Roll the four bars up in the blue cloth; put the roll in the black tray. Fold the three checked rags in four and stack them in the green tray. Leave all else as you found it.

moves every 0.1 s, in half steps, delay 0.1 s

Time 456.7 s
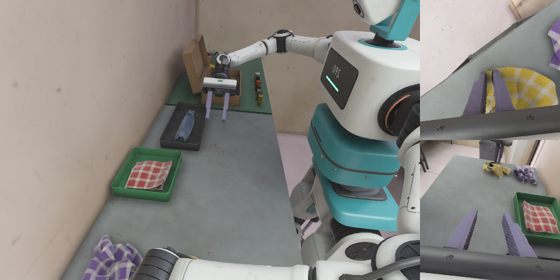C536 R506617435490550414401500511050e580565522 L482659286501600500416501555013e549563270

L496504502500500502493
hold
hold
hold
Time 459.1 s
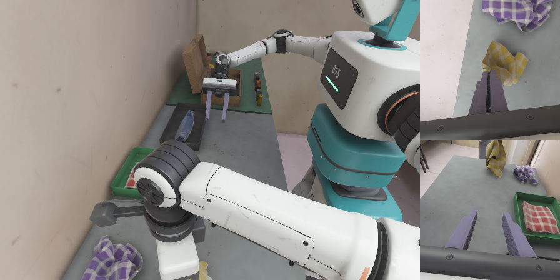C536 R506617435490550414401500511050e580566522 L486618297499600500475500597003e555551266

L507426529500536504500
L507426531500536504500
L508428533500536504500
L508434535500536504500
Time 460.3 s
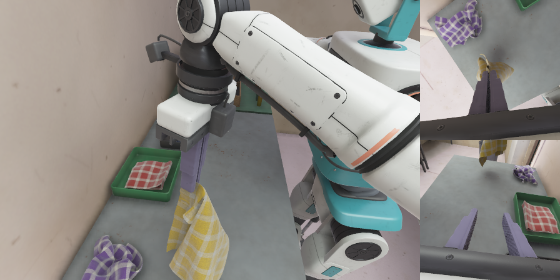C536 R506617435490550414401500511050e580566522 L491580320490599502551504586003e551538272

L511468547504534504500
L511470547504534504500
L509474549505532507500
L509476549505532507500
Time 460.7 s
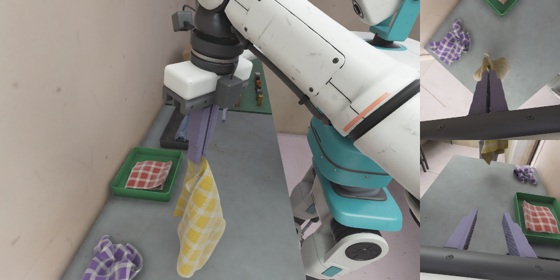C536 R506617435490550414401500511050e580566522 L493572330487599507571504570003e549535274

L509478547506532505500
L507480547506532505500
L507486547505532507500
L507490545503532506500
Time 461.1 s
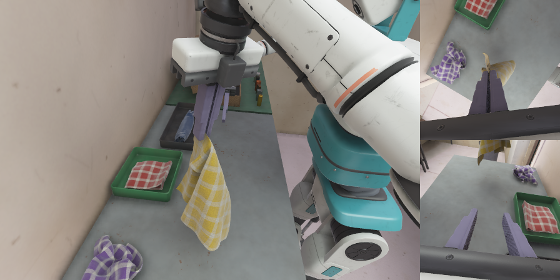C536 R506617435490550414401500511050e580566522 L495568340485598514586506551003e546534277

L505494543503532506500
L506498541504532504500e491494511
L506500541502532504500
L504500541501532506500
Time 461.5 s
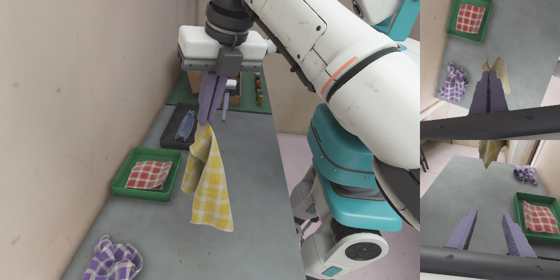C536 R506617435490550414401500511050e580565522 L496566350485597520595509529003e544533280

L505502543503534508500
L505502543503536508500
L505500543503536508500
L503500545503536508500
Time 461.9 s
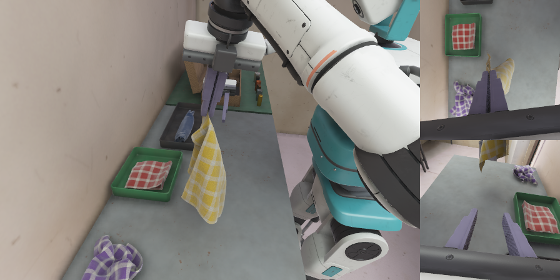C536 R506617435490550414401500511050e580565522 L498566359485596525599514504003e541533283

L503502543505536511500
L504502541505534511500
L506502539503532510500
L506502537503532510500
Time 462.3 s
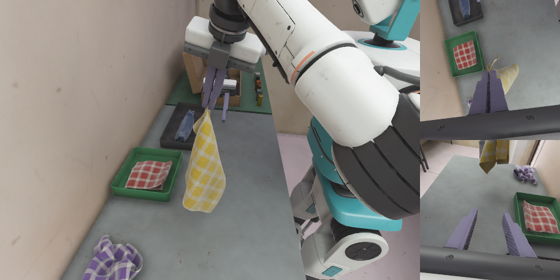C536 R506617435490550414401500511050e580565522 L498567368486594531595522478003e538534286

L504502537503530510500
L503502530503526508500
L503502527503522508500e495498509
L502500522501518506500
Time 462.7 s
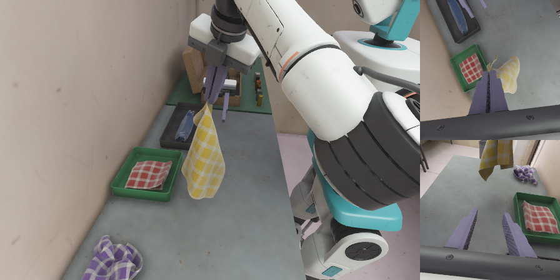C536 R506617435490550414401500511050e580565522 L499567376487592536586529458003e535536289

L502500518501516506500
L500500514502512504500
L501500508502506502500
L502500504500502502500
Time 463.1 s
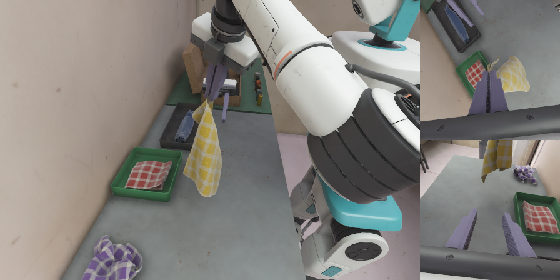C536 R506617435490550414401500511050e580566522 L500567380487591539579533448003e534536290

hold
hold
hold
hold
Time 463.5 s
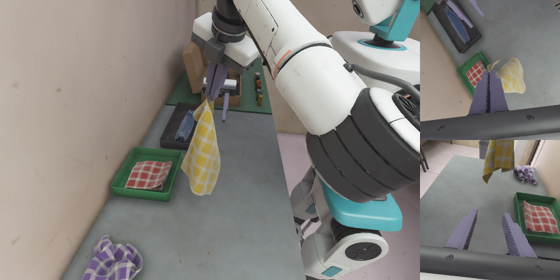C536 R506617435490550414401500511050e580566522 L500567381487591539578534448003e534536291

hold
hold
hold
hold
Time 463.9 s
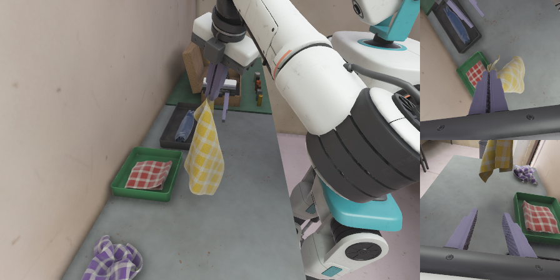C536 R506617435490550414401500511050e580566522 L500567381487591539578533448003e534536291

hold
hold
hold
hold
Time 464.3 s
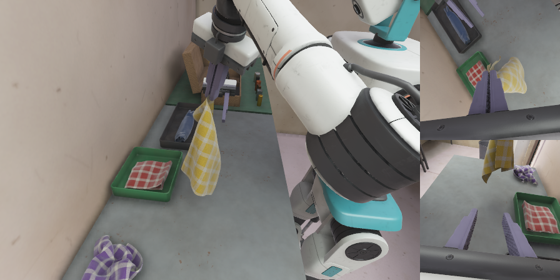C536 R506617435490550414401500511050e580566522 L500567381487591539578533448003e534536291

hold
hold
hold
hold
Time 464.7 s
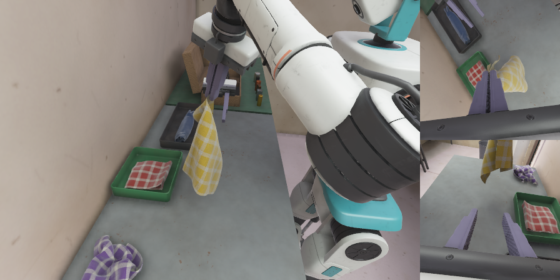C536 R506617435490550414401500511050e580566522 L500567381487591539578533448003e534536291

hold
hold
hold
hold
